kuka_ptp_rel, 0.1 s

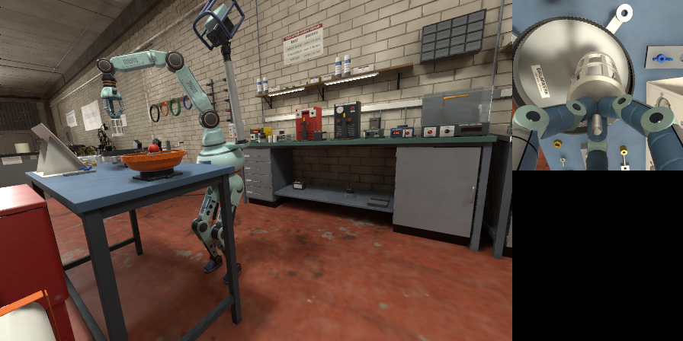R joints 27 14 83 3 75 10, 443 -219 1150, 1 -1 -100, 79 -61 1, 3, tips 0 -10 146, 8 4 146, -8 4 146. Torso joints 272. Base. Camera 892 1106 1008, -77 -61 -18, -61 79 -7

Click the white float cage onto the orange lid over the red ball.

PTP_REL {A1 -2.64, A2 -1.32, A3 1.58, A4 0.04, A5 -0.65, A6 -0.91}
GRIP(0.0)
